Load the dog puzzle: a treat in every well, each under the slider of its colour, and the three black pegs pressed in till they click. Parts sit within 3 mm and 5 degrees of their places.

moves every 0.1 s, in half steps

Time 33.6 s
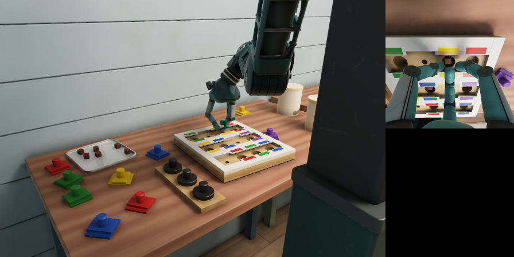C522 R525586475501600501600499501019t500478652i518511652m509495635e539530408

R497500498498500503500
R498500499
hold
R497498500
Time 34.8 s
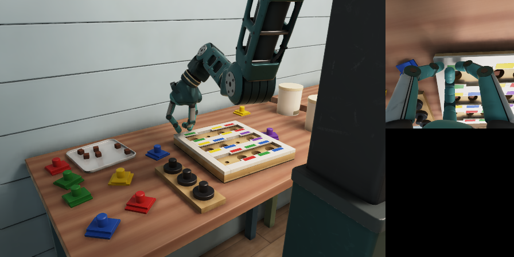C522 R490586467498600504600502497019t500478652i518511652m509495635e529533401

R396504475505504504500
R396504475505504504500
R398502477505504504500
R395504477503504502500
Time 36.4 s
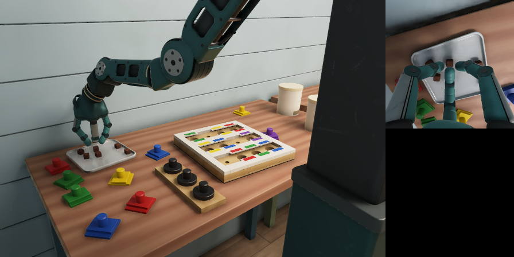C522 R424590451494599513599507489019t500478652i518511652m509495635e496521403

R502512501
R502522501
R500522500
R500516500
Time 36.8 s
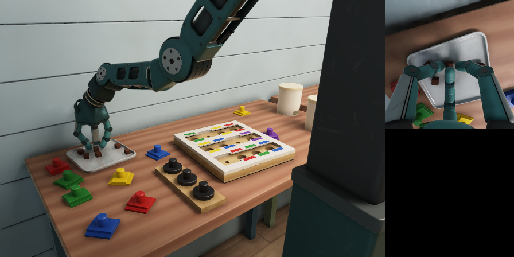C522 R424594451495599513599507489019t500478652i518511652m509495635e495520403

R501510498
hold
R500500500
hold
Rt500506500i495497500
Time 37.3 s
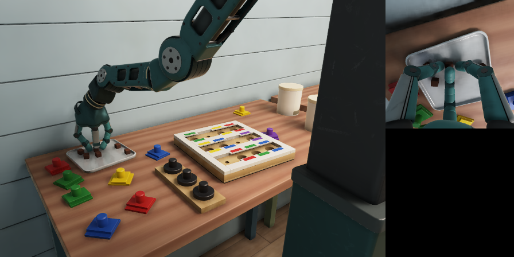C522 R424595451494599513599507489018t500479652i518511652m509495635e495520403

hold
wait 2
Rt500503500i496498499
Rt500504499i495497498
Rt500505499i494497498
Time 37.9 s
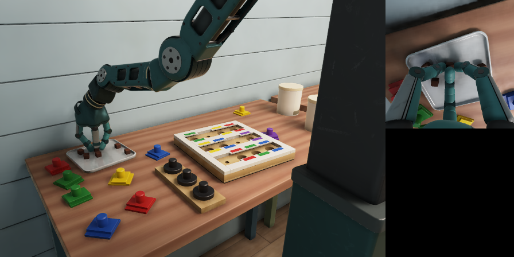C522 R424595451494599513599507489012t500484653i515508653m509495635e495520404

Rt500506498i493496497
Rt500506497
hold
hold
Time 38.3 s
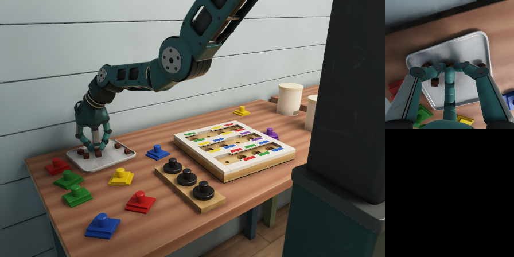C522 R424595451494599513599507489011t500485653i514508653m509495635e495520403

R509482502
R522464507497498500500
R556464515
R589472524498498499500
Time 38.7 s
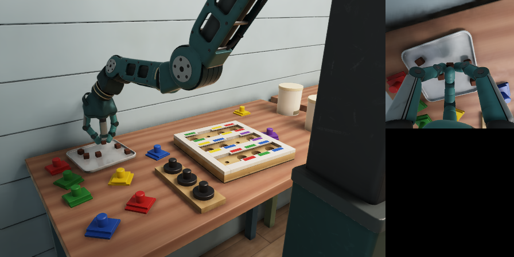C522 R432589454494599512599507490011t500485652i514508653m509495635e501524402

R607484527497498498500
R609490528497496498500
R609494528495496496500
R606494529495496496500
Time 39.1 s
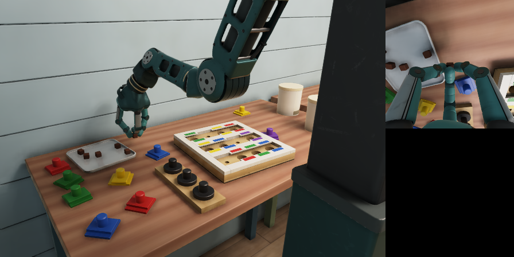C522 R456586460495599509600506492011t500485652i514508653m509495635e515530400

R606494529497496498500
R607494530497496498500
R609494528495498496500
R606492529495498496500
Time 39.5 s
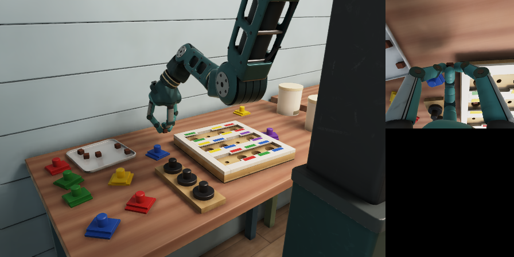C522 R480585466496600506600504494011t500485652i514508653m509495635e524532401

R606494529495496496500
R606494529497496498500
R606494529497496498500
R609492528495496496500
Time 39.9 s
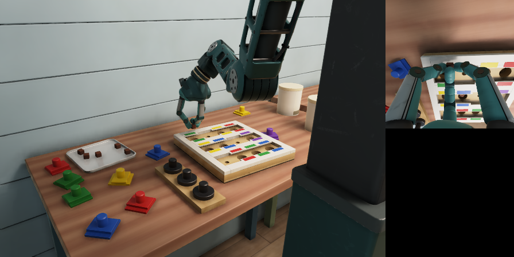C522 R503584472497600504600503498011t500485652i514508653m509495635e531532404

R609492528
R609494528497498498500
R606498529497496498500
R600502527496496495500
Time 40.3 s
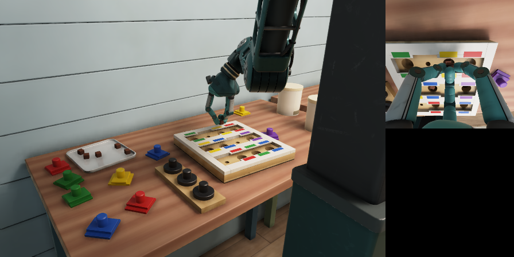C522 R526583478498600501600502500011t500485652i514508653m509495635e539529411

R579512521
R550518513
R524514505498500499500
R506504502
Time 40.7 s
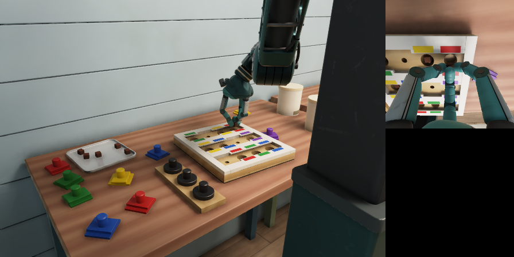C522 R536586481499600500600501501011t500485652i514508653m509495635e544526416

hold
hold
R500508500
R500516500
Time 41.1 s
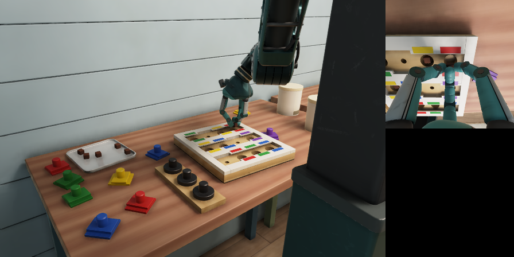C522 R536587481500600500600500501011t500485652i514508653m509495635e544526416

R500518500
R498514499
R498508499
hold
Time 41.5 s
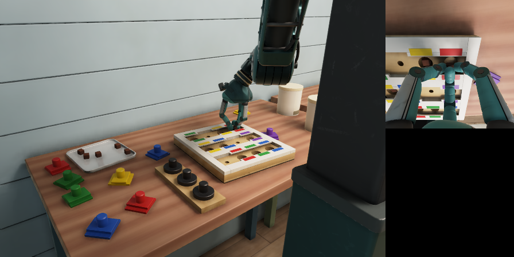C522 R535589481500600500600500501011t500485652i514508653m509495635e544526416

hold
Rt500493500i504503500
Rt500488500i507504500
Rt500485499i510506500
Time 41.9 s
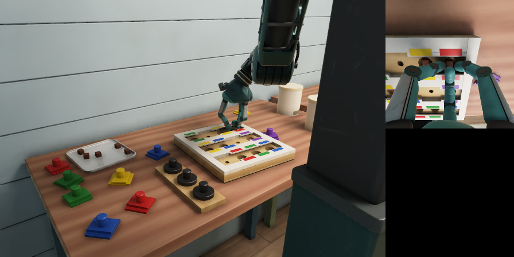C522 R535589481500600500600500501020t500476652i519511653m509495635e544526416

Rt500494500i505503500
Rt500503500i499500500
Rt500507500i496498500
Ri495497500
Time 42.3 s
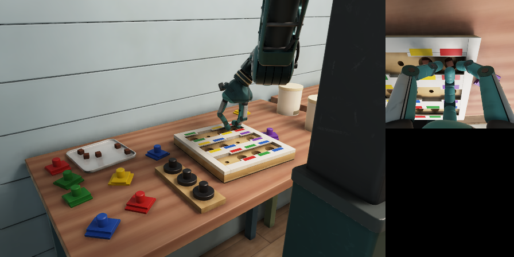C522 R535589481500600500600500501020t500477652i519511653m509495635e544526416

Rt500503500i498499500
hold
Ri501501500
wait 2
R494500495498500506500
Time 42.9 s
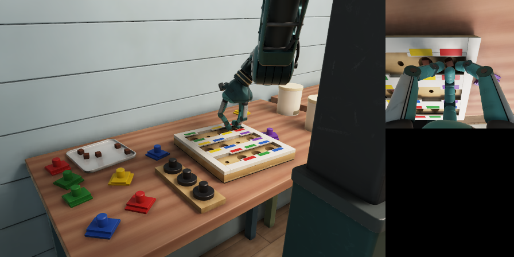C522 R535589481499600500600501501018t500479652i518511653m509495635e544526416

R487500490493500512500
R485502486491500516500
R487502488491498516500
R492504491
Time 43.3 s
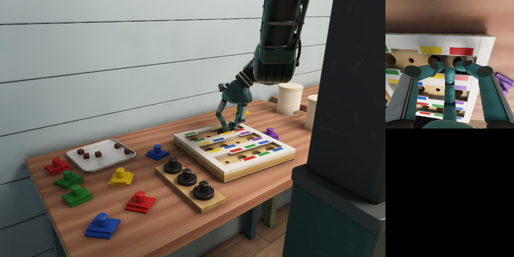C522 R532589478489599494599511501018t500479652i518511653m509495635e545525417

R498506499499500504500
R500506503
R502502507
R501496506i502501500
